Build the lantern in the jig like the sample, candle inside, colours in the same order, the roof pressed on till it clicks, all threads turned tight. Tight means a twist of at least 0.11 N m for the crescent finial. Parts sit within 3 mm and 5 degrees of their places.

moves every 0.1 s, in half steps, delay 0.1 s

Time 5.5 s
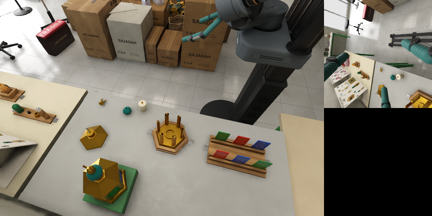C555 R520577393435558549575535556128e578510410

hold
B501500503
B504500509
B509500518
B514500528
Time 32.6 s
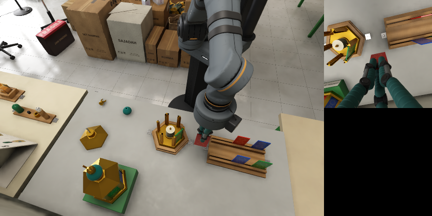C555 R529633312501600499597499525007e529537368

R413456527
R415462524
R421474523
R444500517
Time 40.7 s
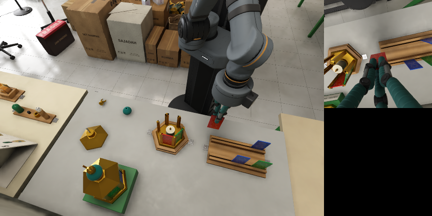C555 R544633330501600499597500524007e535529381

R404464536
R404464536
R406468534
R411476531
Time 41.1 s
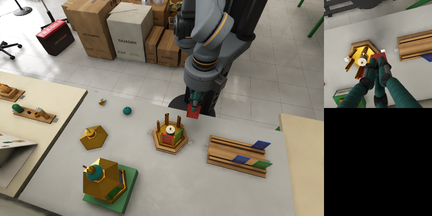C555 R523625338501600500597500524007e524526392

R435502523500500500500
R458526515
R481534506
R494528501
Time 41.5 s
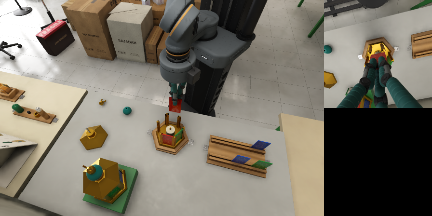C555 R508624343501600500597499524007e517525396

R500516500
hold
hold
R500506500
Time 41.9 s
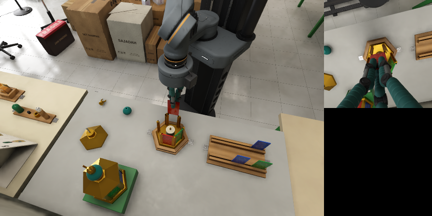C555 R507628343501600500597499524007e517526395

R503512499502500501500
R503518499
R501524498
R500538500
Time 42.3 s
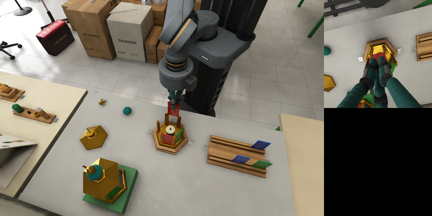C555 R508632343500600501597500524007e517527393

R500552500
R500562500
R498564499
R498554499
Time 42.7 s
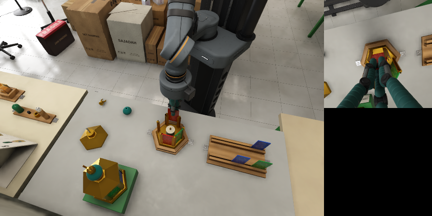C555 R508644343500600501597499524007e516529387

R499542502
R499528502
R500518500
hold
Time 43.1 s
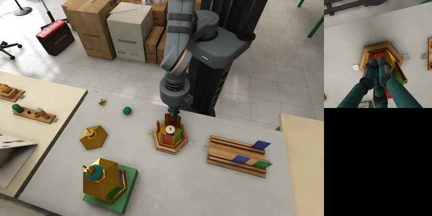C555 R507652343500600500597500524007e514533381

R500502500
hold
hold
R500500500500500500511
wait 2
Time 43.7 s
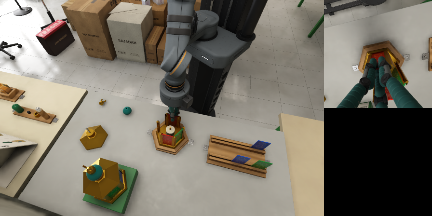C555 R507653343500600500597500524008e514533380

hold
R500494500
R502484501
R502466501
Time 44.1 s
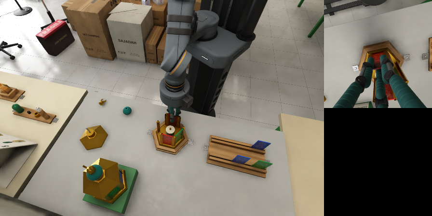C555 R507652343500600500597500524018e514533381

R504446501
R521446490500500500508
R547468471
R567488452
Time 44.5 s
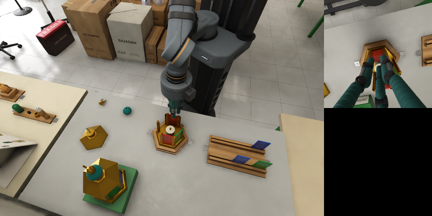C555 R509642343500600500597500524019e517529387

R579502443
R583510440
R581510442
R580510441
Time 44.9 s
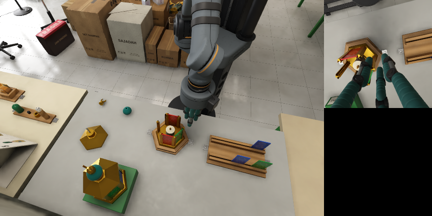C555 R526642331500600501597500524026e526532378

R580510441
R583508440
R583508440
R580510441
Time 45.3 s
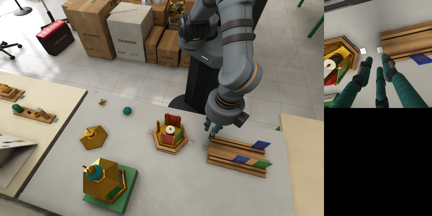C555 R544644318500600501597500524026e538537367

R580510441498498499500
R578508444
R570508449
R553506462
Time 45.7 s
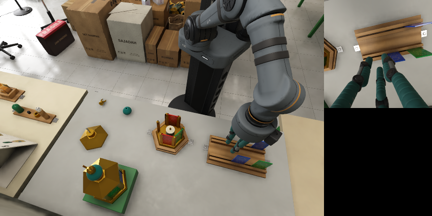C555 R562646306500600501597500524026e550545357

R535504473
R517502485
hold
hold
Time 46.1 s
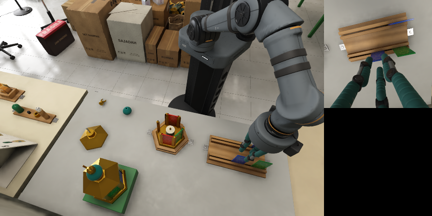C555 R570647299500600501597500524026e556551352

R500500500
hold
R500504500
R498514499
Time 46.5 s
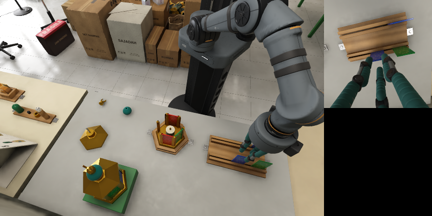C555 R571647299500600500597500525026e556550352

R497528501
R497540501
R498540499
R500530500
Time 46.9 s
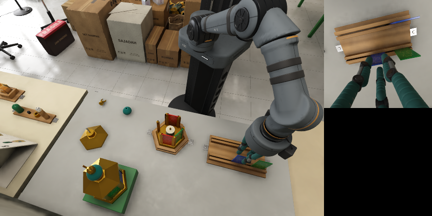C555 R570654299500600500597500524026e556553351

R500518500500500500474
R500508500
R500502500
hold
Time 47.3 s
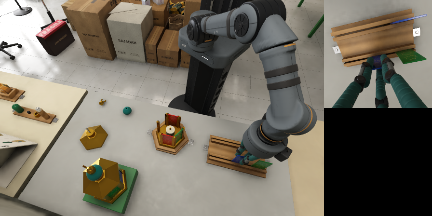C555 R570658299500600500597500525017e557555349

hold
hold
hold
hold
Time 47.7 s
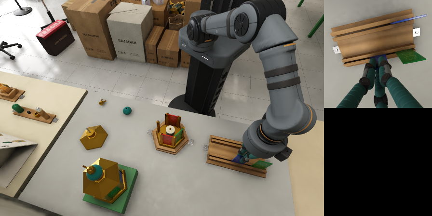C555 R570658299500600500597500525007e556555349

hold
R500488500
R500470500
R494450505500504500500
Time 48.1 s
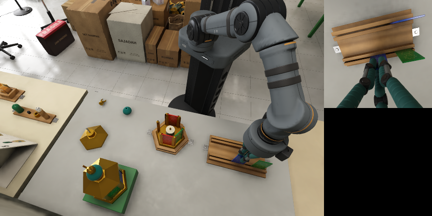C555 R570656299500600500597500525007e556554350

R481438514500510500500
R459444528500522500500
R442462538503532499500
R434472542503536499500
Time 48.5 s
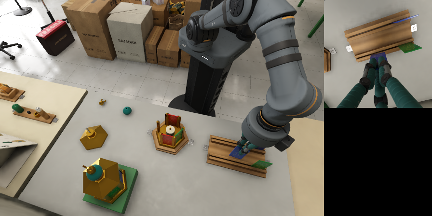C555 R564644303500600499599500512007e552546355

R433476544502538501500
R435476545502538501500
R435476545503538499500
R433476544503538499500
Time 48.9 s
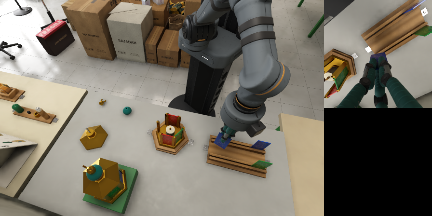C555 R549638313501600499599499484007e542538365

R432476543502536501500
R434476542502536501500
R436476543502538501500
R433476544502538501500
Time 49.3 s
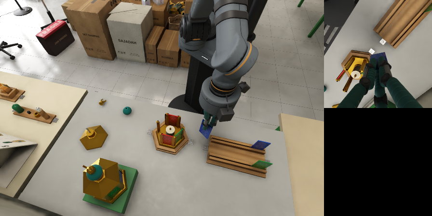C555 R534632322500600499590499456007e534532374

R433476544503536499500
R436478543501536498500
R442482538500534500500
R461496524502520501500
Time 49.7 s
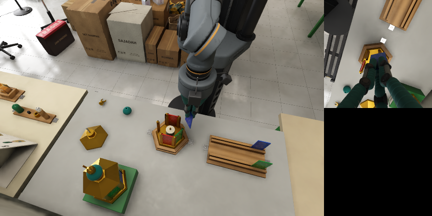C555 R520627332501600499574498433007e526528385

R483508510502508501500
R496510502
R500504500
hold
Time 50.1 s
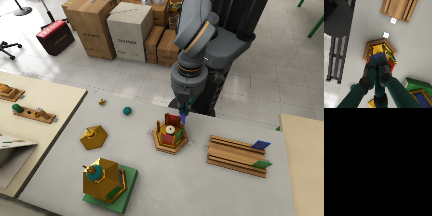C555 R516628334500600499569499428007e524527387

hold
R498506499
R498514499502500501500
R498520499
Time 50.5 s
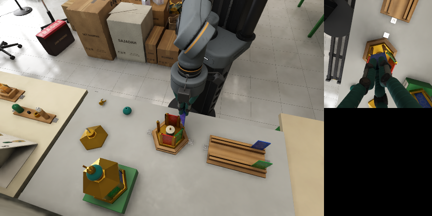C555 R516629334500600500569499428007e524527387

R500526500
R500538500
R500550500
R500560500
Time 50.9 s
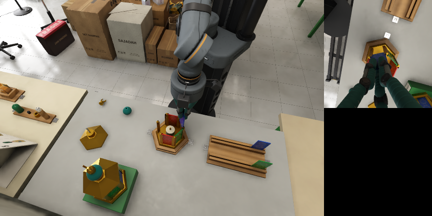C555 R516636334500600500570500428007e523529383

R500564500
R498556499
R497542501
R499528502
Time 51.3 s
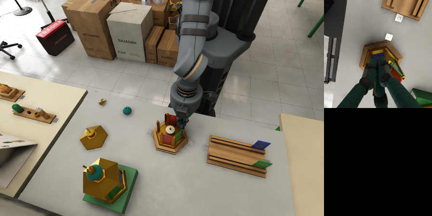C555 R516650334500600500570500428007e522533375

R500518500
R500510500
hold
hold
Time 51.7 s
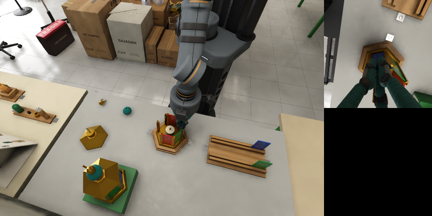C555 R516653334500600500570500428007e522534373

R500500500500500500511
hold
hold
hold
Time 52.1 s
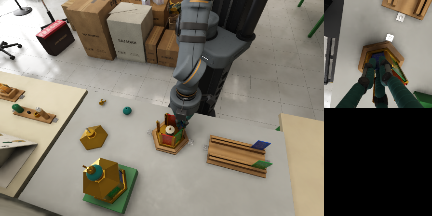C555 R516653334500600500570500428014e522534373

hold
hold
R500494500
R502480501
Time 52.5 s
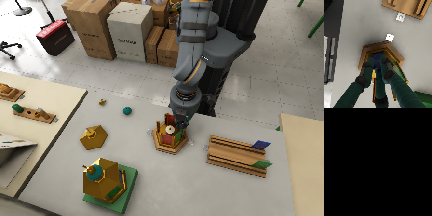C555 R516653334500600500570500428018e522534373

R507462500500500500508
R513442499500496500500
R535446492500488500500
R566472482500476500500
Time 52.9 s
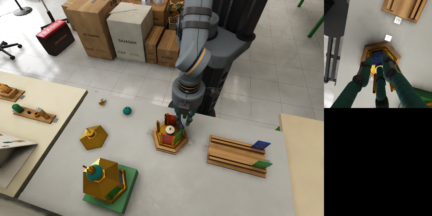C555 R518643334500600499571499430026e523531378

R588496475502466501500
R596506474503464499500
R596508474501462498500
R593508474500462500500
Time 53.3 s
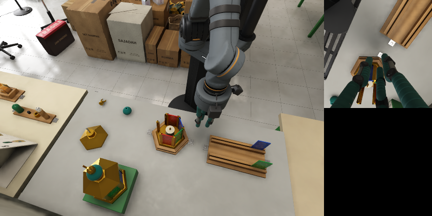C555 R537642329500600500586500450026e533531376

R596510474500462500500
R597510472498464499500
R594508473498464499500
R593508474498462499500
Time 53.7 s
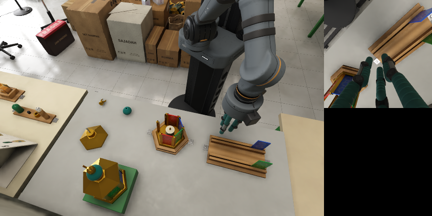C555 R558644323500600500597501476026e545534370

R594510473498462499500
R596510474499464497500
R593508474499464497500
R588508475498466499500
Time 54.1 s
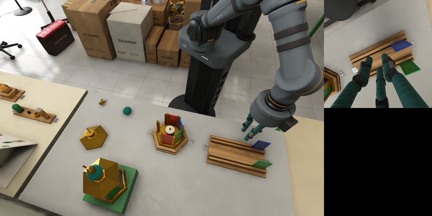C555 R579646317500600501600500505026e559539364

R570506480498472499500
R548504487498480499500
R525502493498490499500
R509500497
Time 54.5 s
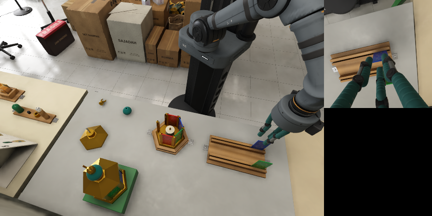C555 R593647314500600500597500524026e569545360

R501500498
hold
hold
R499510497
R499520497
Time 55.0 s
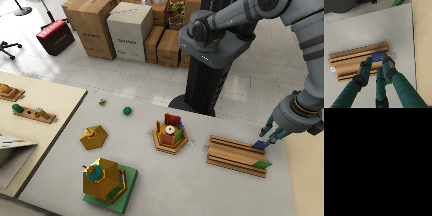C555 R594647314500600500597500524026e570545360

R499534497
R499542497
R501534498
R501522498500500500474
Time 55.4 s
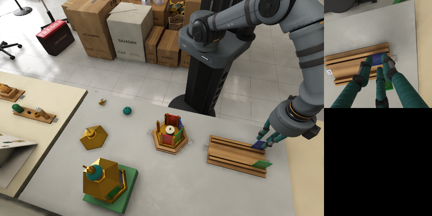C555 R594654313500600500597500524026e571548357

R500512500
hold
hold
R500500500
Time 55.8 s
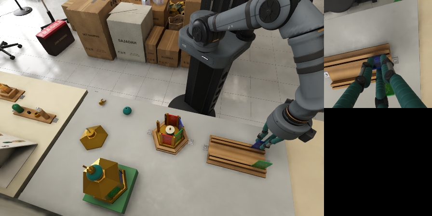C555 R594657313500600500597500524015e571550356

hold
hold
hold
hold
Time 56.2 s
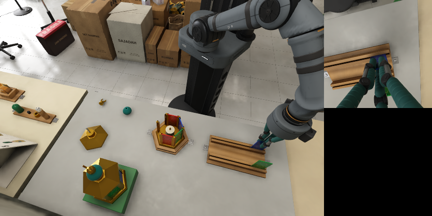C555 R594657313500600500597500524007e571550356

R500486500
R499470502
R491450503500502500500
R475436505500508500500
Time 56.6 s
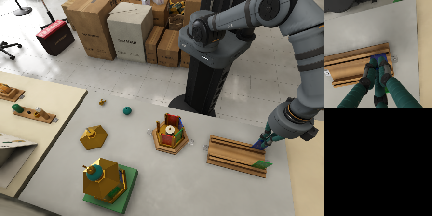C555 R594654313500600500597500524007e571548358

R440444509502518501500
R409460515502526501500
R394468516501530498500
R393472518503532499500
